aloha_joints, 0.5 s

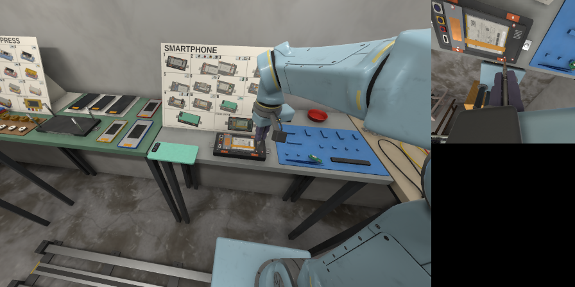R joints -8 -2 11 111 -24 85 -32, 382 115 99, 0 0 -100, 45 -90 0, 7. Torso joints 258. Base. Head 8 46. Camera 19 196 427, 69 10 -72, 14 -99 0
[-0.143, -0.041, 0.194, 1.930, -0.424, 1.482, -0.556, 0.10, 0.258, 0.000, 0.000, 0.000, 0.141, 0.802]

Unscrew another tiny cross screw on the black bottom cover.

[-0.169, -0.040, 0.163, 1.944, -0.421, 1.473, -1.540, 0.00, 0.257, 0.000, 0.000, 0.000, 0.140, 0.802]
